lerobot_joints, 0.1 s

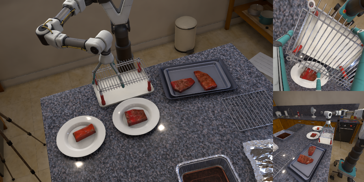R joints 81 42 -80 100 -98 97 137, 493 -136 107, 0 -5 -100, -18 98 -5, 175, tips 0 -97 198, 99 58 187, -100 58 188. Torso joints 449. Base. Camera 1707 -80 1258, -68 6 -73, 16 98 -7
{"j1.pos": 80.7, "j2.pos": 41.8, "j3.pos": -80.2, "j4.pos": 100.0, "j5.pos": -98.3, "j6.pos": 96.9, "j7.pos": 137.0, "grip.pos": 100, "thumb_x.pos": 0.0, "thumb_y.pos": -96.8, "thumb_z.pos": 198.4, "index_x.pos": 99.5, "index_y.pos": 58.4, "index_z.pos": 187.2, "middle_x.pos": -99.5, "middle_y.pos": 58.0, "middle_z.pos": 187.9, "t1.pos": 449.2, "forward.pos": 0.0, "left.pos": 0.0, "turn_left.pos": 0.0}

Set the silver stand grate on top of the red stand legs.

{"j1.pos": 79.7, "j2.pos": 41.9, "j3.pos": -80.5, "j4.pos": 99.8, "j5.pos": -99.1, "j6.pos": 95.8, "j7.pos": 136.7, "grip.pos": 100, "thumb_x.pos": 0.0, "thumb_y.pos": -85.9, "thumb_z.pos": 201.8, "index_x.pos": 80.7, "index_y.pos": 50.1, "index_z.pos": 195.2, "middle_x.pos": -82.4, "middle_y.pos": 50.5, "middle_z.pos": 195.1, "t1.pos": 449.3, "forward.pos": 0.0, "left.pos": 0.0, "turn_left.pos": 0.0}
